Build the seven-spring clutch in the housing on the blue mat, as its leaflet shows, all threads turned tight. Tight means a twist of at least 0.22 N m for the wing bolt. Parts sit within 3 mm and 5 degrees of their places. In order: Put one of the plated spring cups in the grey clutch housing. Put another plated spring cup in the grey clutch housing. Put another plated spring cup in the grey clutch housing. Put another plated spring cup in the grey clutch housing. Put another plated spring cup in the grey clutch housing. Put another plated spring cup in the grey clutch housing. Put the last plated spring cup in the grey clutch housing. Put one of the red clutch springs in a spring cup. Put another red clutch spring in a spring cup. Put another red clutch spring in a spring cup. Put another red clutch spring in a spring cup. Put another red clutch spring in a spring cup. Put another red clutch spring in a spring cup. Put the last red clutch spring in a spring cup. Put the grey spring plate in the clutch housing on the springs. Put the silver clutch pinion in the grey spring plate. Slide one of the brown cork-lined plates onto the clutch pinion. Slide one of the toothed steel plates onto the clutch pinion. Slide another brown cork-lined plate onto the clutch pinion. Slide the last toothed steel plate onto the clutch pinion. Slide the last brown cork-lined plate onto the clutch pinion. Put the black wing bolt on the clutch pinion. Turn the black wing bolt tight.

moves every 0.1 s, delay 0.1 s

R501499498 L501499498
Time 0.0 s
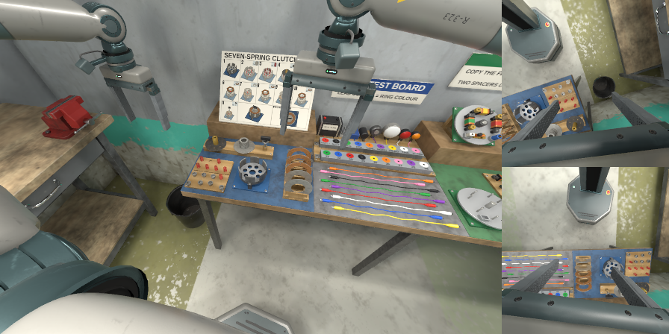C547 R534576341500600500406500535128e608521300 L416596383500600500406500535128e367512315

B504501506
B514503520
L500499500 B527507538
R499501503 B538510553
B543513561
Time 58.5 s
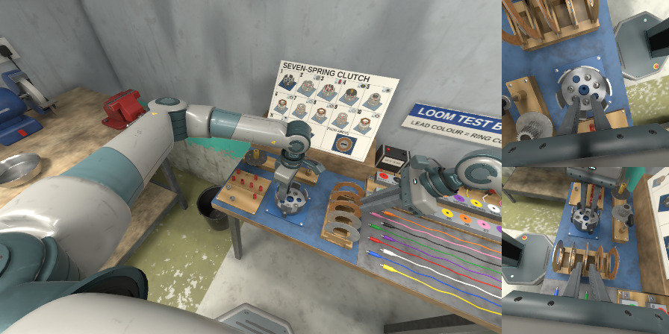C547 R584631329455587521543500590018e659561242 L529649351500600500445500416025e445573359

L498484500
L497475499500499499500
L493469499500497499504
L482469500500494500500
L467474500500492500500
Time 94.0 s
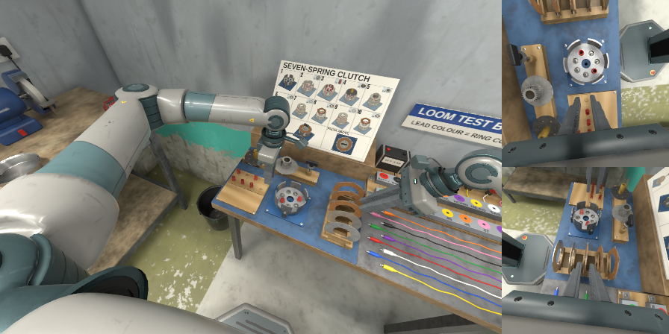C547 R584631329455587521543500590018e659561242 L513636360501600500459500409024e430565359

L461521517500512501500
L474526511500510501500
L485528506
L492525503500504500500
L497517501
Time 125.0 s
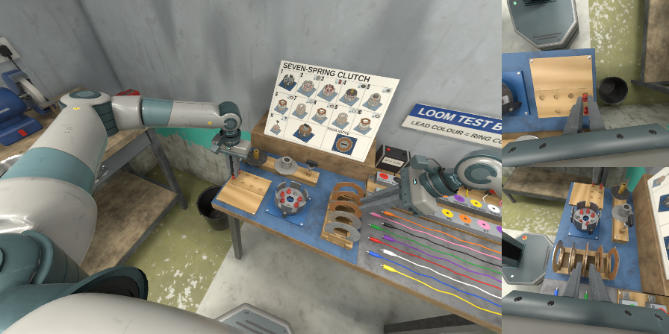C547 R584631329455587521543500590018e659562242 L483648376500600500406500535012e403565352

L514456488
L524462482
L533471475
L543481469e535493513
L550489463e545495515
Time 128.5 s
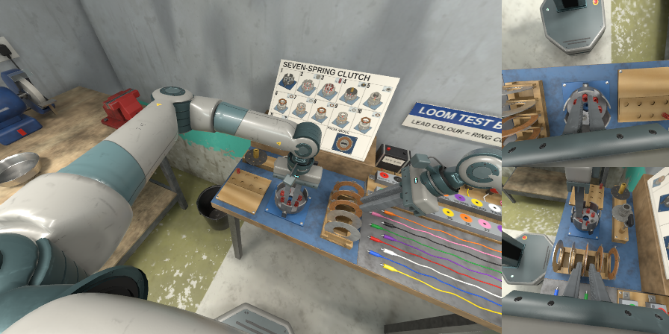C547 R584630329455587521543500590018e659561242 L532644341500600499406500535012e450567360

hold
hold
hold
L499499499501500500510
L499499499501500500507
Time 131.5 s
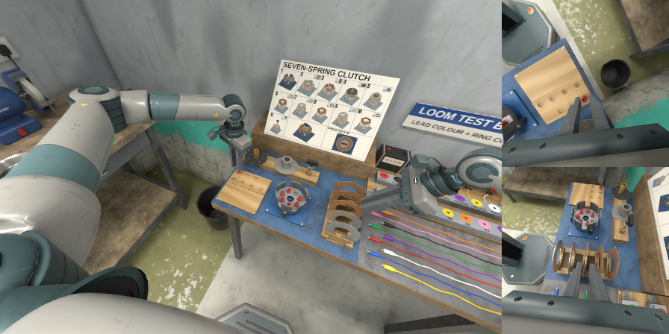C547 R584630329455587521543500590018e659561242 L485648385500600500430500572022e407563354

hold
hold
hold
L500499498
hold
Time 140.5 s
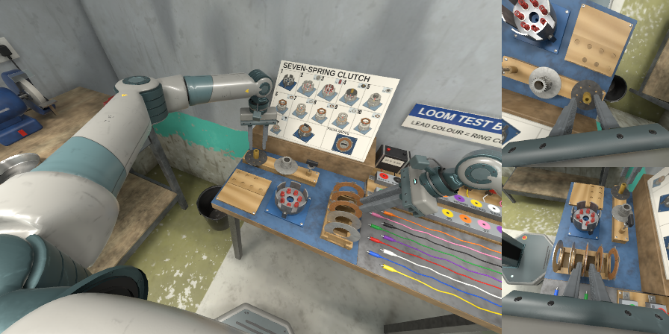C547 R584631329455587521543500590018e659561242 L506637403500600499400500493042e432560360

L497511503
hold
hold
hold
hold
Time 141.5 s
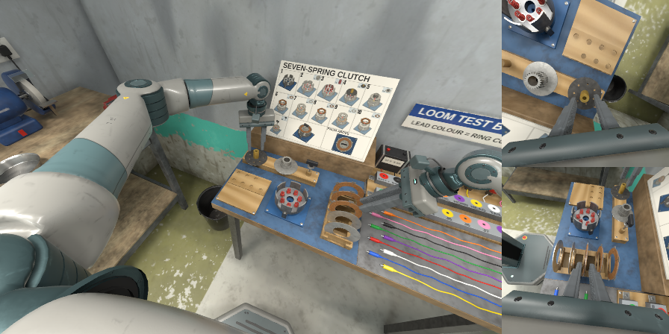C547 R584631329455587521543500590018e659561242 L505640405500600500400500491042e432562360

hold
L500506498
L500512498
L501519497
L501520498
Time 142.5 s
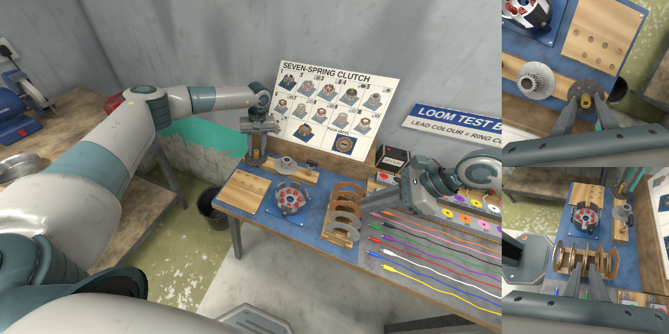C547 R584631329455587521543500590018e659561242 L505647404500600500400500491042e433566359

hold
L499499499
hold
L499498499
L499492499
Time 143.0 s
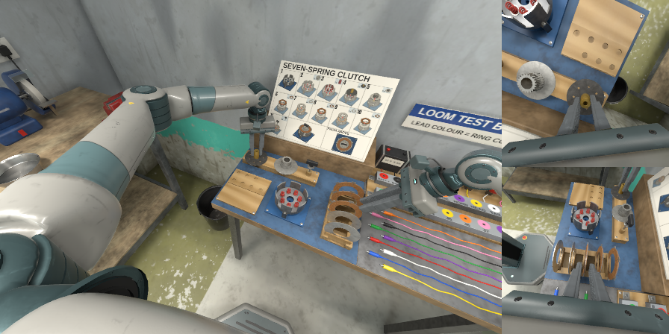C547 R584631329455587521543500590018e659561242 L505647404500600500400500490024e433566359

L499483499
L500467498
L501455496
L504448490
L508450483
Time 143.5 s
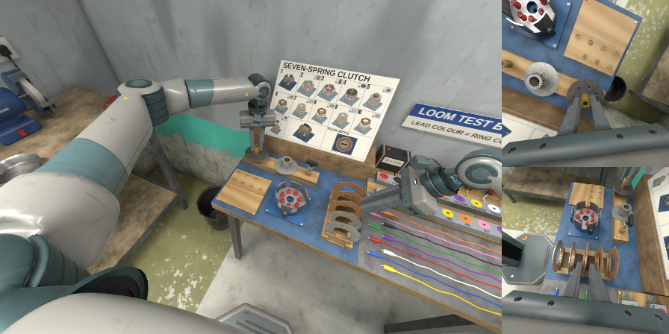C547 R584631329455587521543500590018e659561242 L505638403500600500400500490024e432562359

L514457472e501477501
L519466463e504482501
L524477452e506486501
L528486444
L530493439
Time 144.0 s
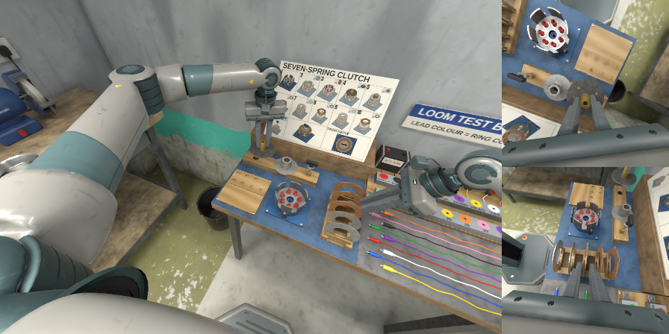C547 R584631329455587521543500590018e659562242 L512625392500600500400500490024e432554360

L531496437
L532497436
L532498436
L532499435
L531501437
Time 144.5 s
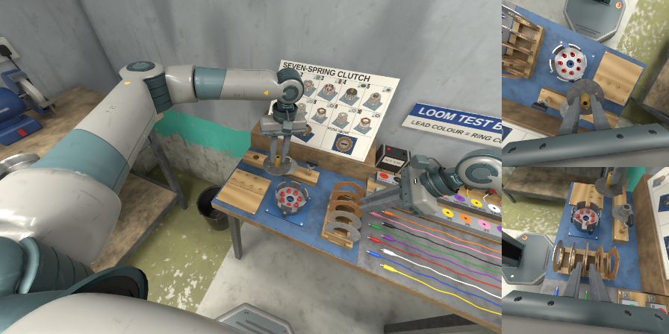C547 R584631329455587521543500590018e659561242 L524624368500600500400500490024e438553361

L528504441
L524509449
L517515463
L510521477
L504521489
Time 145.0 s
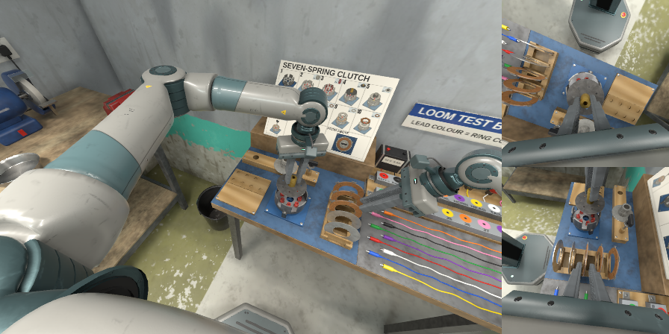C547 R584631329455587521543500590018e659561242 L534627349500600500400500490024e449555361

L501518495
L499511498
hold
hold
hold
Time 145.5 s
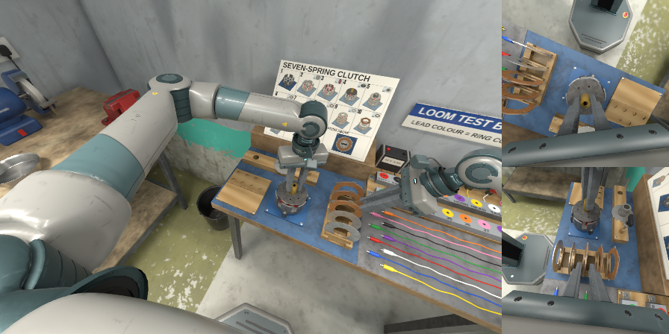C547 R584631329455587521543500590018e659561242 L535633347500600500400500490024e451559360

hold
hold
hold
L498498500
hold
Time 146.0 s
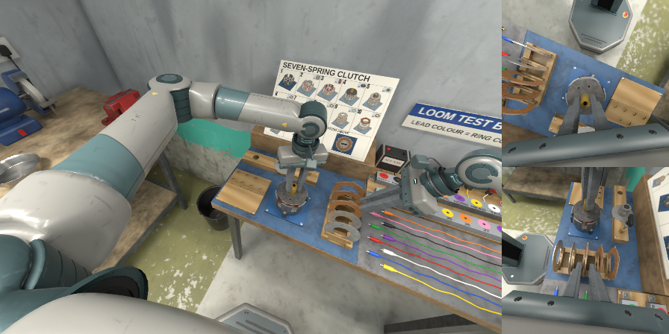C547 R584631329455587521543500590018e659561242 L535633347500600500400500490024e451559360

hold
L499499499
L499500499
L499503499
L499506499
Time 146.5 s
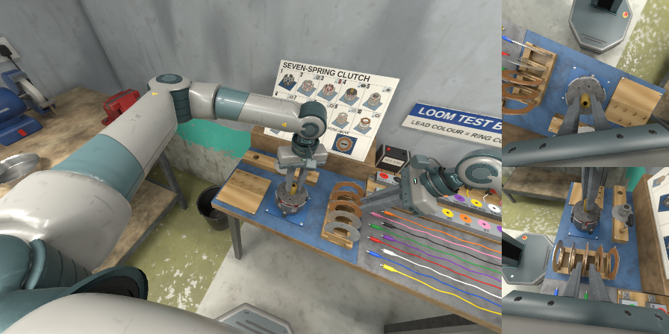C547 R584631329455587521543500590018e659561242 L535634347500600500400500490024e451560360

L499508499
L499508499
L498507499
L498506499
L498506499
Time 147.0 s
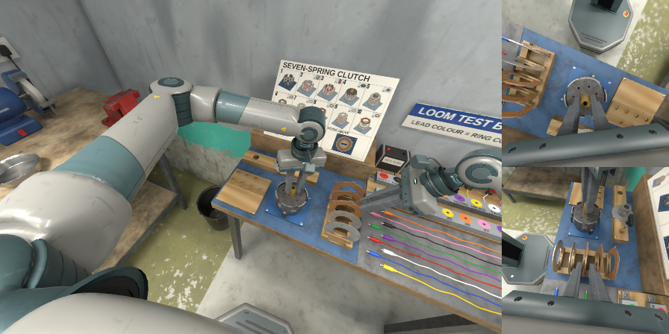C547 R584631329455587521543500590018e659561242 L535637347500600500400500490024e451561360

L499506499
hold
hold
L499499500
hold
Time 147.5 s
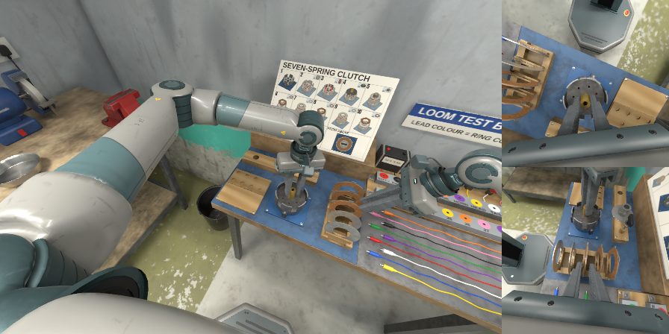C547 R584631329455587521543500590018e659561242 L535639347500600500400500490024e451563360

hold
L499499499500500500510
L499499499
hold
hold
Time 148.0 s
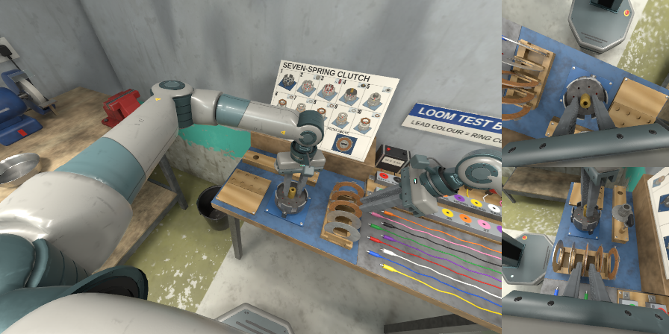C547 R584631329455587521543500590018e659561242 L535639347500600500400500490034e451563360

L498496500
L498489500500499500500
L499481503500496500515
L499477510500491500500
L500478521500486500517
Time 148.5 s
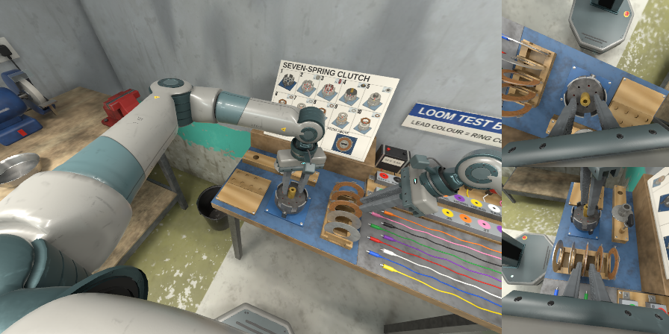C547 R584631329455587521543500590018e659561242 L535636348500600500401500488049e451562360

L499482533500481500500
L500487542500477500500
L500492546501475500500
L500496548501474500500
L500498548501474500500
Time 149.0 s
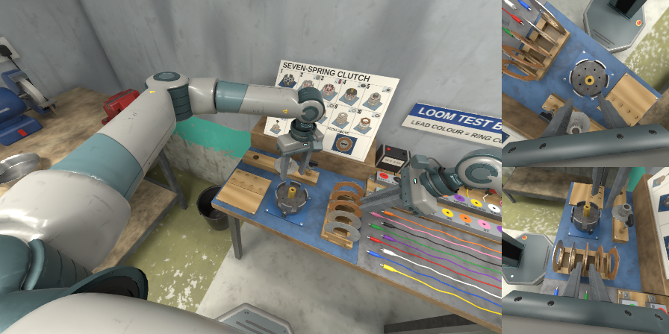C547 R584631329455587521543500590018e659561242 L535631361500600499407500463060e450558361

L500499549501474500500
L500500549501474500500
L500502549501474500500
L500505549501474499500
L500510544501475499500
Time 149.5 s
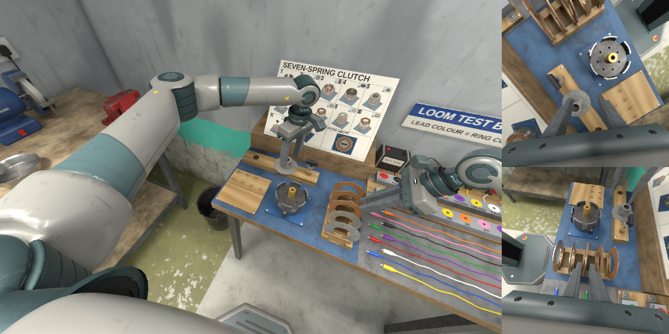C547 R584631329455587521543500590018e659561242 L536631380499600499425499433060e452558360

L500517536501478499500
L499522525501483500500
L499524515501488500500
L499521506
hold
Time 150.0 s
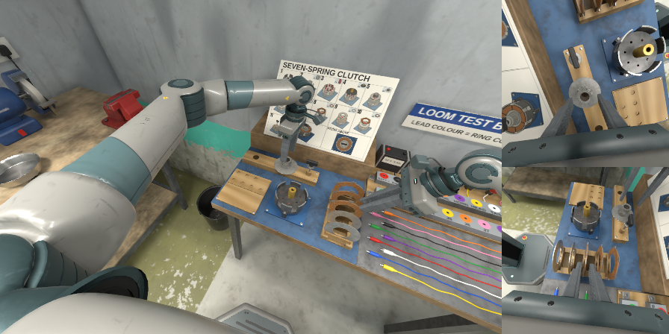C547 R584631329455587521543500590018e659561242 L536638391500600499444499417060e457562359

hold
hold
hold
hold
L498505499
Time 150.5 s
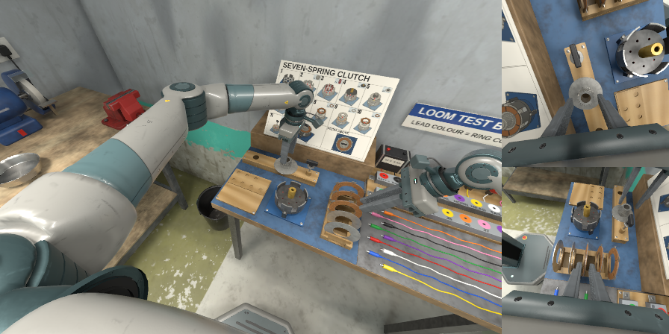C547 R584631329455587521543500590018e659561242 L536641392500600500446500416060e457564359

L499511498
L499516497
L500517497
L500512498
L499507499
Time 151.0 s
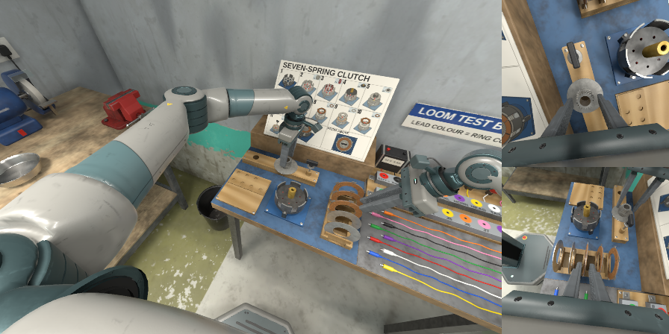C547 R584631329455587521543500590018e659561242 L536645391500600500446500416060e458566359

hold
hold
hold
L499499499500500500473
hold
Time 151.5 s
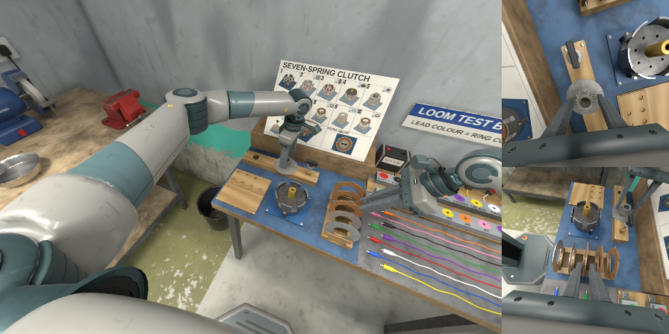C547 R584631329455587521543500590018e659561242 L536647391500600500446500416060e458567359

hold
hold
L499495499
L499488499
L499477498
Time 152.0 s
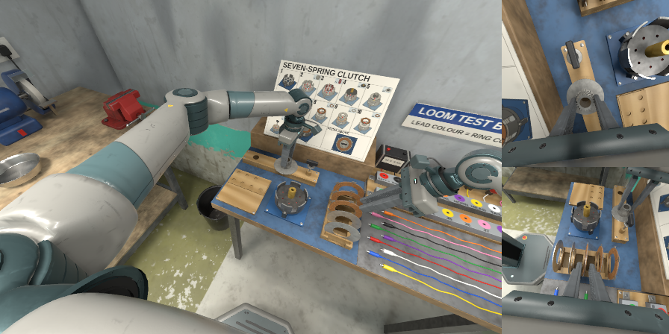C547 R584631329455587521543500590018e659561242 L536647391500600500445500416042e458567359

L499463497
L499455493e498474503
L498452487500501500500
L498455480500502500500
L498462473
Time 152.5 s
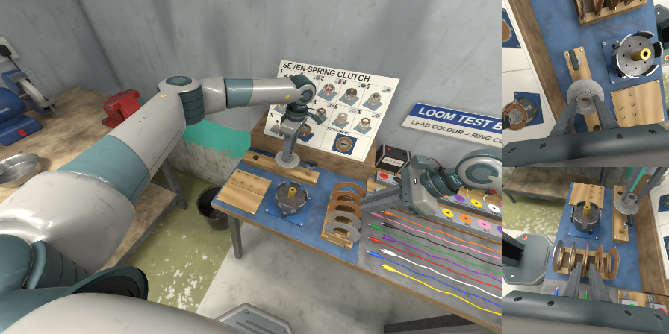C547 R584631329455587521543500590018e659561242 L536634389500600500445500416042e456560360

L498470466500502500500
L497478458499502500500
L497485450499503500500
L496491441499503500500
L496496436500503500500
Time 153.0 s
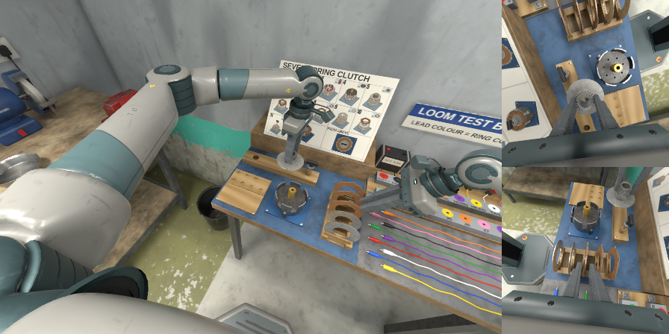C547 R584631329455587521543500590018e659561242 L536624375500600500443500418042e452554360

L496498433500503500500
L496501437
L497504445499502500500
L497507459
L498509473
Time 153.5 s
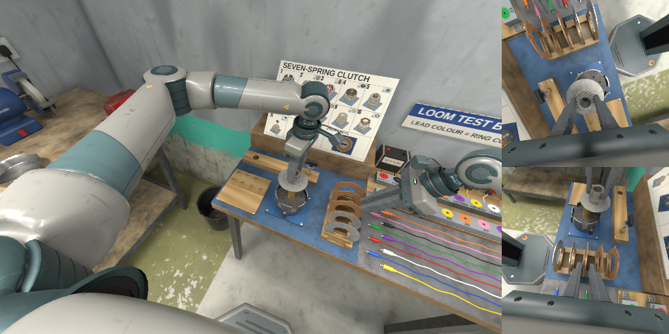C547 R584631329455587521543500590018e659561242 L535625352500600501440500420042e450555361

L498508486
hold
hold
L499499498
hold
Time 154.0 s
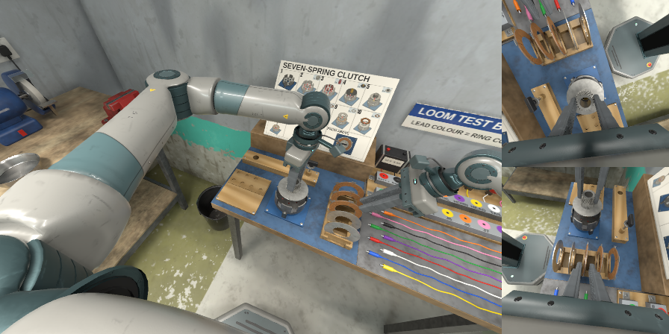C547 R584631329455587521543500590018e659561242 L535628347500600500440500420042e451557360

hold
hold
L498499499
L498501500
L498502500
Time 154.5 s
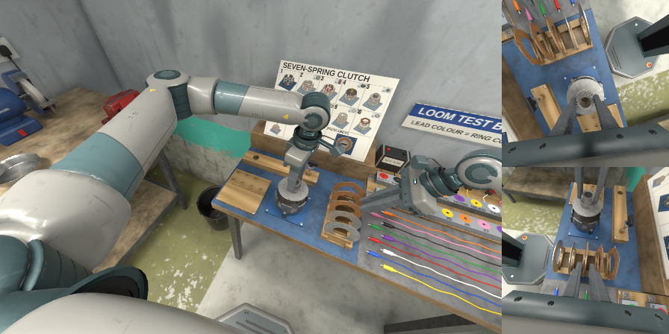C547 R584631329455587521543500590018e659561242 L535628347500600500440500420042e451557360

L499503500
L499504499
L499504499
L499503499
hold
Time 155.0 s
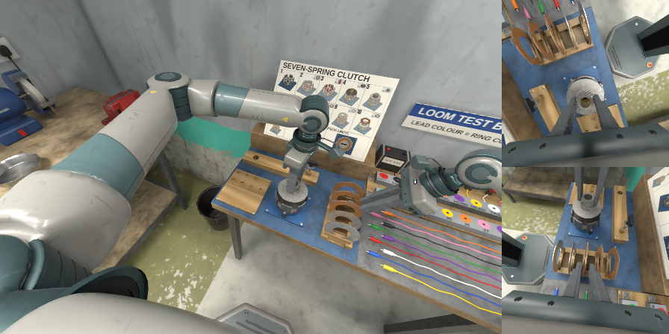C547 R584631329455587521543500590018e659561242 L535630347500600500440500420042e451558360

hold
hold
hold
hold
L498500499
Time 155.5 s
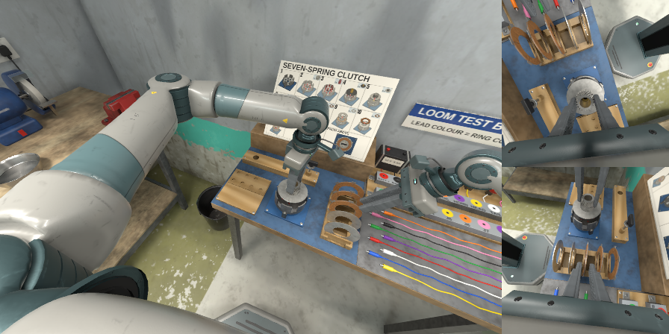C547 R584631329455587521543500590018e659561242 L535630347500600500440500420042e451559360

L498503499
L498505499
L499506499
L499506499
L499506499
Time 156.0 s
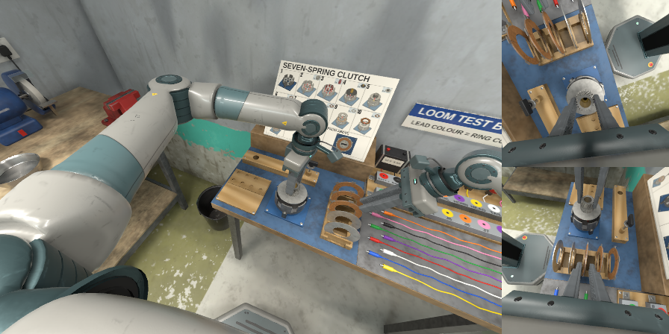C547 R584631329455587521543500590018e659561242 L534632347500600500440500420042e451560360

L499506499
L499506499
L499506499
L499506499
L499505499
